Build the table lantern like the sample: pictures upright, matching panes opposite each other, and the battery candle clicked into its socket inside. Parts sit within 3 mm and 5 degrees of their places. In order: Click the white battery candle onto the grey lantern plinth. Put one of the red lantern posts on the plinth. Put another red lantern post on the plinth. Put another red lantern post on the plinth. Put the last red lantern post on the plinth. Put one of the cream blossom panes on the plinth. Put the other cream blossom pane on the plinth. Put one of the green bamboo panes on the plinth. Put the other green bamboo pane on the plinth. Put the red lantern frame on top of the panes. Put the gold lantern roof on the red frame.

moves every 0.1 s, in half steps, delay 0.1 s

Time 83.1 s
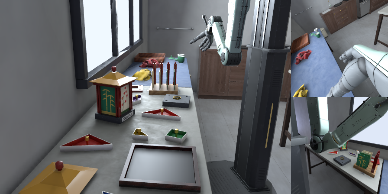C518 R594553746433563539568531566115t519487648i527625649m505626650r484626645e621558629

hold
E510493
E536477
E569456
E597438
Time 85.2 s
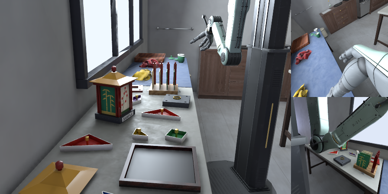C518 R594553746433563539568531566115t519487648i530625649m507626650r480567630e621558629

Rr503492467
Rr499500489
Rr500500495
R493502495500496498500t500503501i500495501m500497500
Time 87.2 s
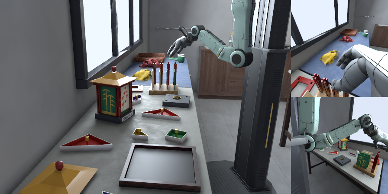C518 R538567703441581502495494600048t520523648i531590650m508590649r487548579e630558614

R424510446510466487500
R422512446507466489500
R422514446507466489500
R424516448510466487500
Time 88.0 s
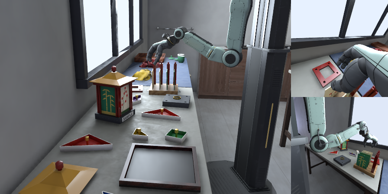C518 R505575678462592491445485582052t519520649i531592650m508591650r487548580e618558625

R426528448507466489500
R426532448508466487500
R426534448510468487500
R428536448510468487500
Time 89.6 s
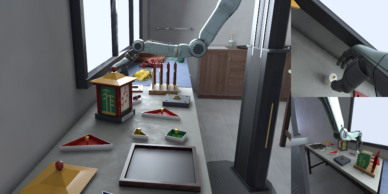C518 R457601641500600500401500513052t519520649i531592650m508591650r487548580e573546630

hold
R501518504
R503538506
R503548504
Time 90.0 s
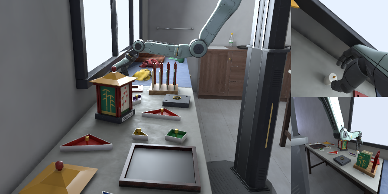C518 R457604641500600500401500513052t519520649i531592650m508591650r487548580e573546630

R502550502
R500548500
R500542498
R500524498
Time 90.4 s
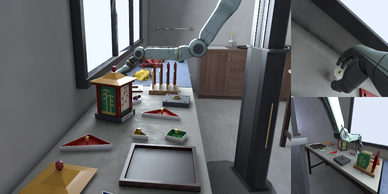C518 R458615642500600500401500513052t519520649i531592650m508591650r487548580e572545630

hold
hold
hold
R500502500500500498500t500503500i500499500m500498500
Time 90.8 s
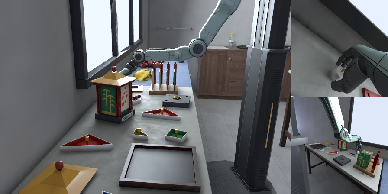C518 R458617642500600500401500513052t519520649i531592650m508591650r487548580e572545630

R500504500t500507500i500496500m500495500
Rm500495500
Rt500505500i500496500m500495500
Rt500505500i500496500m500495500
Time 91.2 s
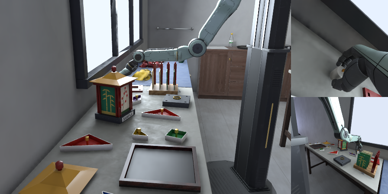C518 R458617642501600500401501513041t519527649i531588650m508586650r487548580e572545630

Rt500505500i500496500m500495500
Rt500505500i500496500m500495500
Rt500505500i500496500m500495500
Rt500500499i500496501m500500499
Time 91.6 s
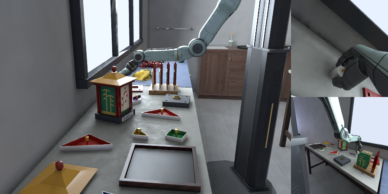C518 R458617642501600500401501513032t520531649i530584650m508581650r487548580e572545630

Ri500496500m500501499
Ri500495500
R500498500t500504499i500498499m500498500
R500490500t501511498i500496499m500496499r500500497
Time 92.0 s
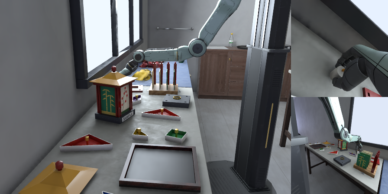C518 R458617642501600500401501513031t520530648i531579650m508582649r487548580e572545630

R500482500t501513498i499496499m500495499r500500496
R500486500t501512498i499494499
Rt501512497i499493498m500494498r500500497
Rr500500497
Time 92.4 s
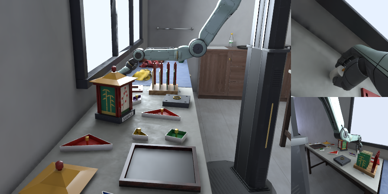C518 R458615642500600500401500513028t520533648i531580650m508581650r487548576e572545630

Rr500500497
R500498500t501512497r500500497
R500488500r500501497e500490500
R500474500e500474500
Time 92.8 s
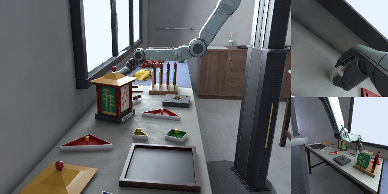C518 R458614642501600500401501513028t520533648i531579650m508580649r487549572e572544630

R500460500r500501497e500462500
R500452500e500458500
R500452500e500458500
R500460500r500502499e500460500
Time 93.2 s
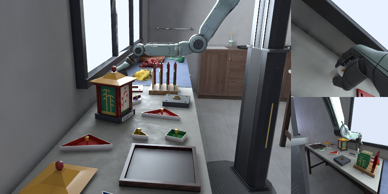C518 R458606642501600500401500513028t520533648i531579650m508580649r487550569e573538630

R500474500e500462500
hold
hold
hold
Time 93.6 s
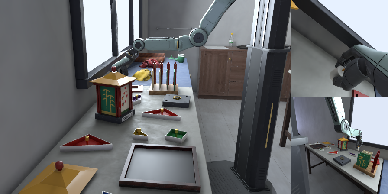C518 R458600642500600500401500513028t520533648i531579650m508580649r487552568e572531630

hold
hold
B498500500
B491500500
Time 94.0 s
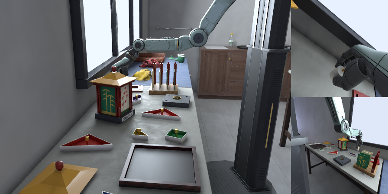C518 R458601642501600500401501513028t520533648i531579650m508580649r487552568e573531630

B479500500
B466500500
B456500500
B451500500
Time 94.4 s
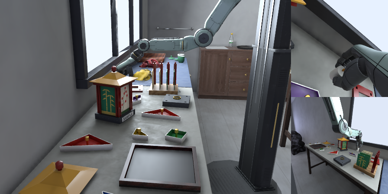C518 R468601643501600500401501513028t520533648i531579650m508580649r487552568e581531631

B449500500
B451500501
B457500501
B466500500
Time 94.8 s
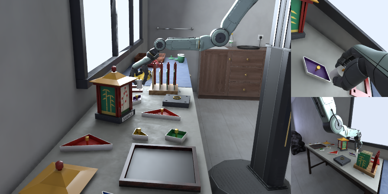C518 R493600646500600500401500513028t520533648i531579650m508580649r487552568e608531635

B477500500
hold
hold
hold
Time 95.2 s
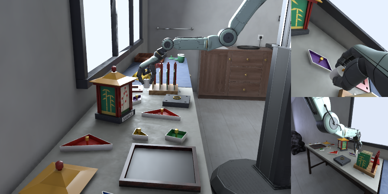C518 R499600647500600500401500513028t520533648i531579650m508580649r487552568e614531635

hold
hold
hold
hold
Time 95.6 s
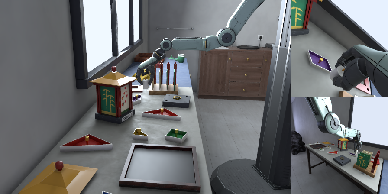C518 R499600647500600500401500513028t520533648i531579650m508580649r487552568e613531635

hold
hold
hold
R519496490500498500500
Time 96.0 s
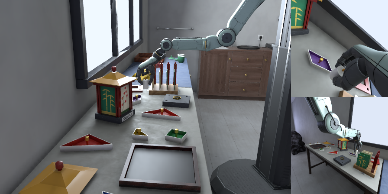C518 R498601647501600500401501513028t520533648i531579650m508580649r487552568e613531635

R541492479500496500500
R558492469500494500500t502513497m499493497
R572490461500494500500t502515496i499492498m499492497
R580486456500492500500t502517496i499491498
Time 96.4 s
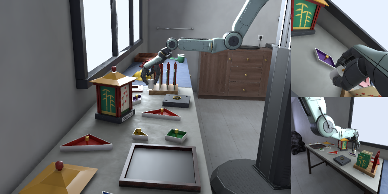C518 R511599641500600500400500509028t520533648i531579650m508580649r487552568e627537632

R585480454500492500500t502518495m500492497
R585484454498492500500
R587492455498492498500
R585508454500492498500
